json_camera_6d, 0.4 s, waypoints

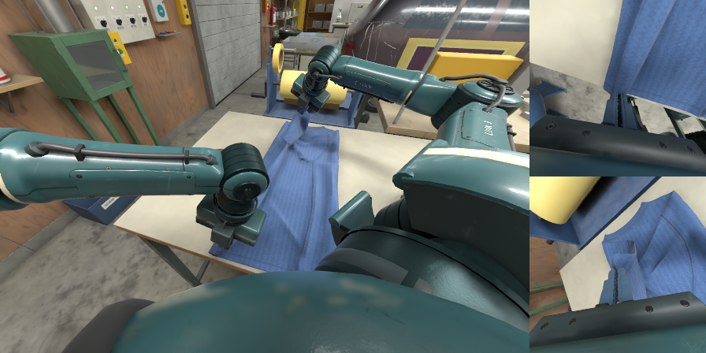R 135 -243 642, -5 16 98, 77 63 -6, 4. L -83 139 376, -26 70 67, 92 38 -4, 4. Base. Head -38 45. Camera 1247, 0 -71 -71
{"right": {"position": [0.135, -0.243, 0.642], "rotation": [0.632, -0.758, 0.161, 0.773, 0.631, -0.063], "gripper": 0.004}, "left": {"position": [-0.083, 0.139, 0.376], "rotation": [0.282, -0.609, 0.741, 0.924, 0.381, -0.038], "gripper": 0.004}, "base": [0.000, 0.000, 0.000], "head": [-0.662, 0.784]}

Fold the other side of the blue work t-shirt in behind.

{"right": {"position": [0.068, -0.283, 0.634], "rotation": [0.487, -0.854, 0.184, 0.873, 0.482, -0.072], "gripper": 0.005}, "left": {"position": [-0.106, 0.126, 0.373], "rotation": [0.286, -0.607, 0.741, 0.935, 0.347, -0.077], "gripper": 0.004}, "base": [0.000, 0.000, 0.000], "head": [-0.661, 0.784]}
